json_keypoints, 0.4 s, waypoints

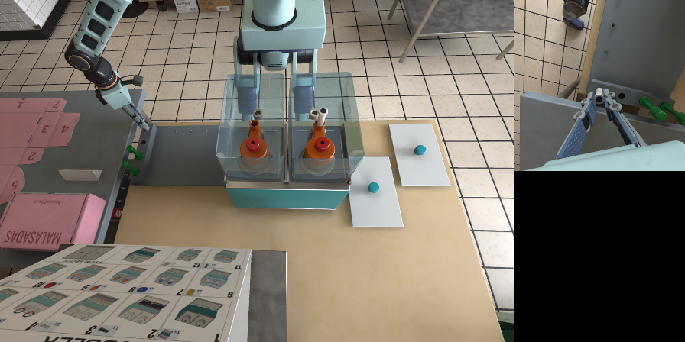R 325 -473 92, 1 1 -100, 87 50 1, 18. Base. Camera 829 21 780, -41 -9 -91, -5 100 -7
{"arm": {"points": [324.3, -474.0, 211.5, 308.7, -482.9, 91.3, 342.0, -463.7, 91.7]}, "base": [0.0, 0.0, 0.000]}

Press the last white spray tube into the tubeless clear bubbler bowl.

{"arm": {"points": [333.2, -452.4, 269.2, 324.9, -457.2, 149.2, 341.7, -446.3, 149.2]}, "base": [0.0, 0.2, 0.000]}
